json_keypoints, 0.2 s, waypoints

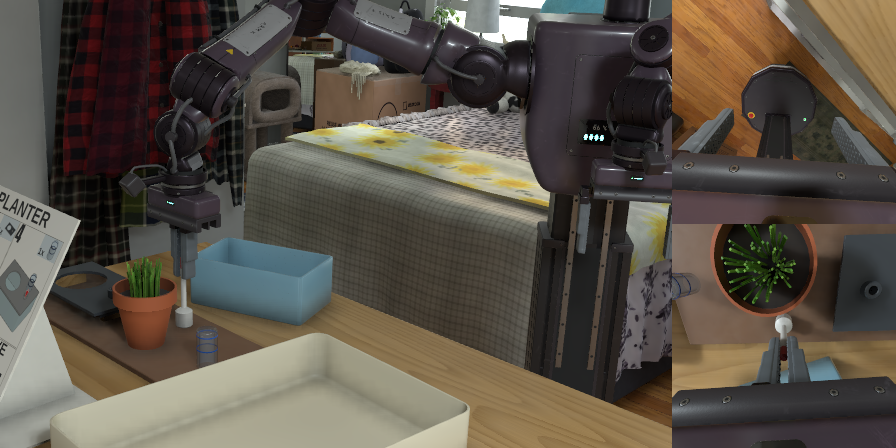R 336 -645 100, 0 0 -100, -57 -82 0, 7. L 308 -10 172, 0 0 -100, 0 -100 0, 110. Base. Camera 1684 -286 608, -95 -10 -30, -11 99 4
{"right": {"points": [336.5, -645.3, 219.5, 344.1, -634.1, 99.5, 328.5, -656.3, 99.6]}, "left": {"points": [308.1, -10.4, 291.5, 307.8, -75.1, 171.3, 307.8, 54.9, 171.7]}, "base": [0.0, 0.0, 0.000]}

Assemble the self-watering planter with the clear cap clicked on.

{"right": {"points": [336.3, -644.5, 225.4, 341.9, -636.2, 105.4, 330.4, -652.6, 105.4]}, "left": {"points": [307.9, -10.2, 291.5, 307.8, -75.0, 171.4, 307.8, 55.0, 171.7]}, "base": [0.1, -0.1, 0.001]}
